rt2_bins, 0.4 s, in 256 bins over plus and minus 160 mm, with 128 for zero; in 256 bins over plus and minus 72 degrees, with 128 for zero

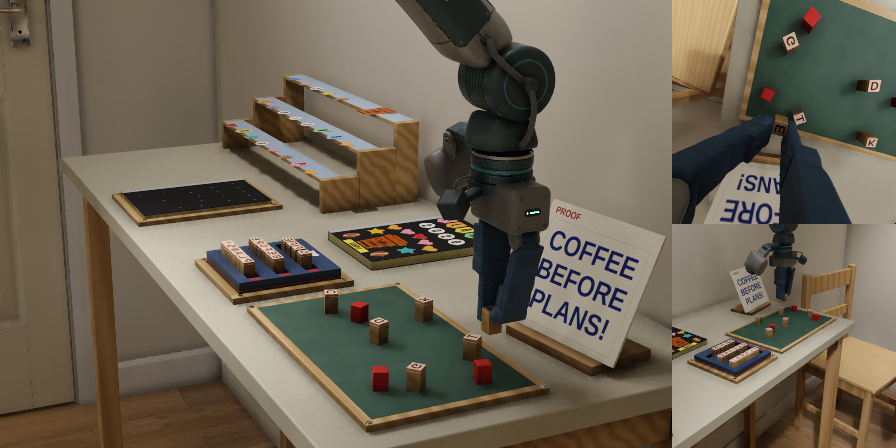R 649 -237 62, 0 0 -100, 33 94 0, 15. Camera -233 -922 502, 66 69 -30, 73 -69 0

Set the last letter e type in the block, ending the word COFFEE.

0 139 199 135 129 128 160 224
